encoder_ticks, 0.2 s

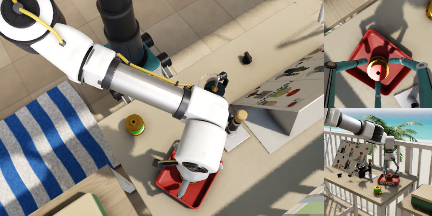R joints 66 19 -85 52 74 -74 -82, 704 -188 39, 0 0 -100, -45 89 0, 64, tips 0 -38 198, 33 20 199, -34 19 199. Torso joints 498. Camera 761 -292 796, -32 19 -93, 60 80 -4
2804,2261,1077,2635,2885,1208,1110,64,0,-38,198,33,20,199,-34,19,199,498

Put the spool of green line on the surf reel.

2806,2262,1077,2637,2885,1205,1110,69,0,-40,199,35,21,199,-36,20,199,498
